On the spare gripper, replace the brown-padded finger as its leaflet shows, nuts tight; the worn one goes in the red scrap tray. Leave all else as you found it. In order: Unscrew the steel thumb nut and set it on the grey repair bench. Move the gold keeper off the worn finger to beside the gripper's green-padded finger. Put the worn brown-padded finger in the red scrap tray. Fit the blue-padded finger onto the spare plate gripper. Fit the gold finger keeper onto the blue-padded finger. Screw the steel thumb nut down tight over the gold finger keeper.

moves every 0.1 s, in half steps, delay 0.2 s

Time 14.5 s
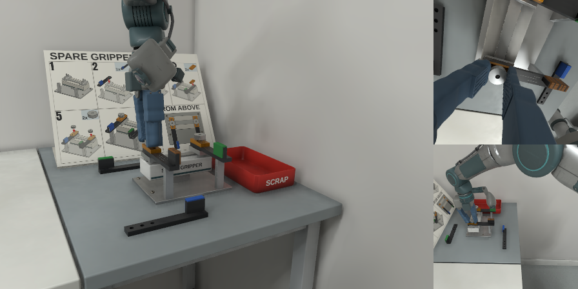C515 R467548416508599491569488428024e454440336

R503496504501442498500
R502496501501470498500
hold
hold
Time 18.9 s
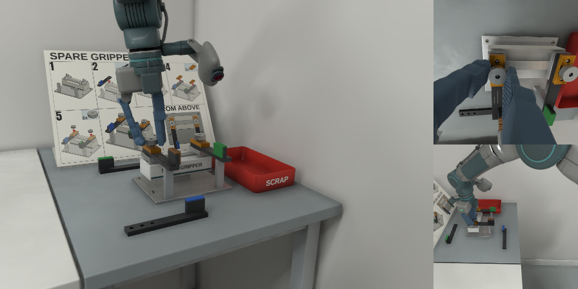C515 R468548419512599504593488536024e453436335

R492496507503390499500
R488496505501388498500
R487496502501388498500
R487496500501388498500
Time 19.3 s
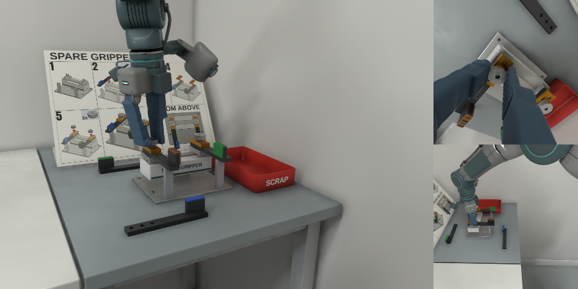C515 R467548421505599511540488591024e455433333

R486496497503388499500
R487496495502388501500
R489496492500386500500
R490496490501386498500
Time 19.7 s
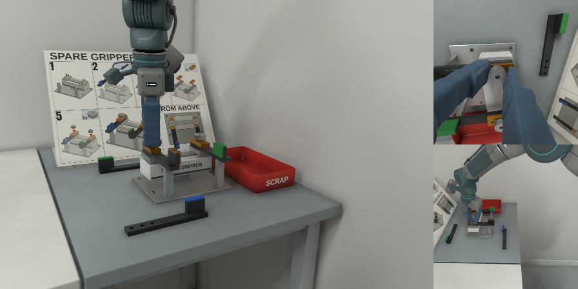C515 R464548421495599511459488591024e457434333

R492496486501388498500
R494496485500388500500
R495496484500386500500
R498496483498386499500
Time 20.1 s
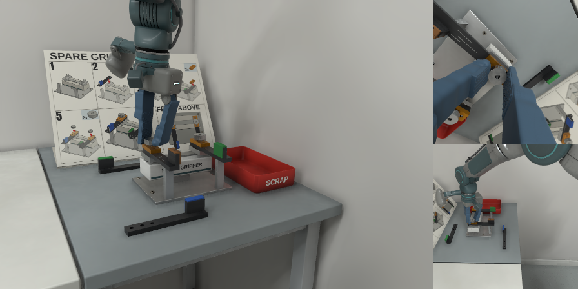C515 R462548419489599504405488530024e458436334

R502496483498388499500
R504496484501388498500
R508496486501388498500
R509496487499388497500
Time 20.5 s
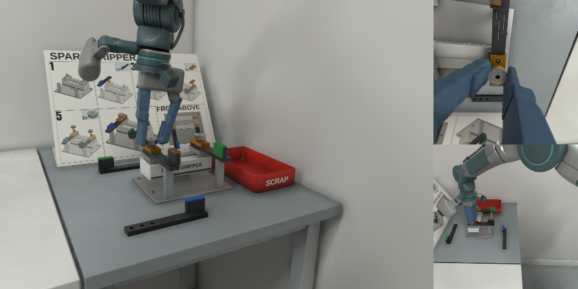C515 R462548417489599494415488449024e458440336

R510496490499388497500
R512496491499388497500
R513496493501388498500
R513496498501388498500
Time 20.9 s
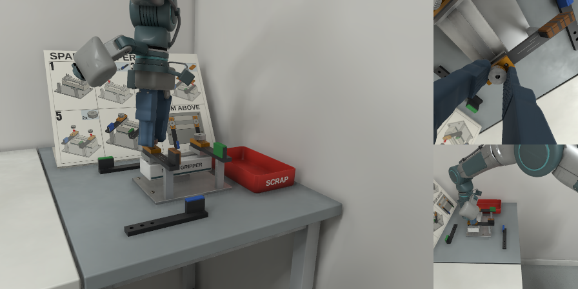C515 R464548415498599488482488402024e456442337

R513496500501388498500
R512496502501388498500
R511496506501388498500
R508496507502392496500
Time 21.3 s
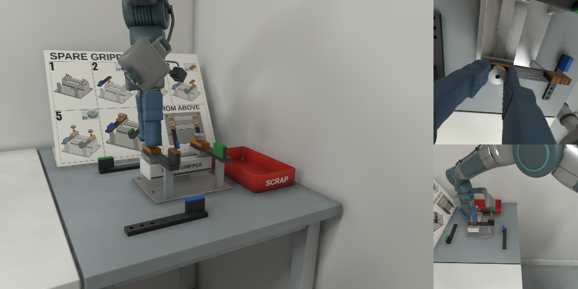C515 R467548416507599490561488421024e454441337

R506496506502414496500
R503496504501442498500
R502496501500470500500
hold
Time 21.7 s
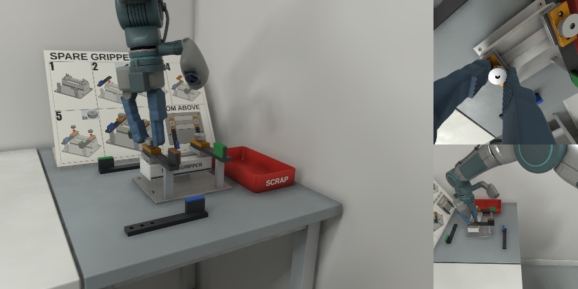C515 R468548417511599497596488474024e454438335

hold
R501496498501502498500
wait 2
R505496496501502498516
R509496496501506498500
R509496491500522500500
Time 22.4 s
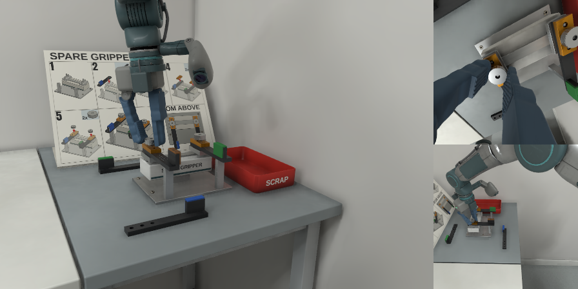C515 R468548417512599498597488478024e454438335

R504496489500544500500
R494498485500574500500
R487498482500598500500
R485496482499610502500
